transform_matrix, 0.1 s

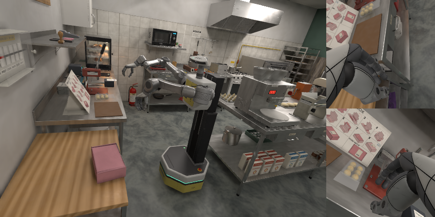R 656 -428 328, 24 0 -97, 97 1 24, 36, tips 14 25 134, 25 76 135, 6 77 135, -11 77 131. L 624 221 243, -8 12 -99, -53 84 14, 14, tips 16 -35 134, 25 -65 135, 7 -66 136, -11 -66 132. Base. Camera 927 1371 785, -35 -85 -40, -94 32 13
right matrix: -0.007 0.971 0.239 0.656 1.000 0.007 -0.002 -0.428 -0.004 0.239 -0.971 0.328; gripper: 0.036; thumb: 0.014 0.025 0.134; index: 0.025 0.076 0.135; middle: 0.006 0.077 0.135; ring: -0.011 0.077 0.131
left matrix: -0.847 -0.527 -0.076 0.624 -0.532 0.838 0.118 0.221 0.002 0.140 -0.990 0.243; gripper: 0.014; thumb: 0.016 -0.035 0.134; index: 0.025 -0.065 0.135; middle: 0.007 -0.066 0.136; ring: -0.011 -0.066 0.132
base: 0.000 0.000 0.000

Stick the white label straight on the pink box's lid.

right matrix: -0.007 0.971 0.238 0.657 1.000 0.008 -0.003 -0.428 -0.005 0.238 -0.971 0.327; thumb: 0.014 0.024 0.134; ring: -0.011 0.078 0.131
left matrix: -0.846 -0.527 -0.078 0.625 -0.532 0.838 0.117 0.221 0.004 0.140 -0.990 0.242; thumb: 0.016 -0.036 0.135; index: 0.024 -0.066 0.135
base: -0.002 -0.050 0.000
